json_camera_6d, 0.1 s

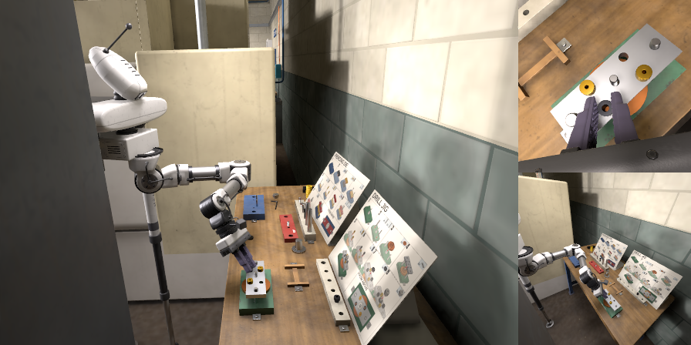R -29 296 1070, 53 85 -3, -50 29 -82, 17. Camera 699, -3 -95 -32
{"arm": {"position": [-0.029, 0.296, 1.070], "rotation": [0.686, -0.448, -0.574, -0.499, 0.285, -0.818], "gripper": 0.017}}

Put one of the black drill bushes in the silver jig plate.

{"arm": {"position": [-0.029, 0.296, 1.070], "rotation": [0.686, -0.447, -0.574, -0.499, 0.285, -0.818], "gripper": 0.032}}
